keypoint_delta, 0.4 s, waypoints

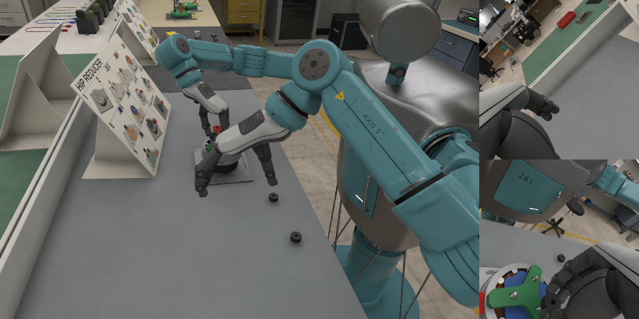R -53 444 728, 0 100 0, 83 0 -56, 16, tips 16 30 124, 24 61 126, 6 61 125. L 9 349 417, -1 100 0, 99 1 17, 96, tips 15 12 123, 21 -106 124, 4 -106 125. Base. Camera 1409, 2 58 81, 100 -3 0

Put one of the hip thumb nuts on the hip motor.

R500504500512500492488500508t501507498i499495499m500498499 L500500500502498499502500499 B500500500
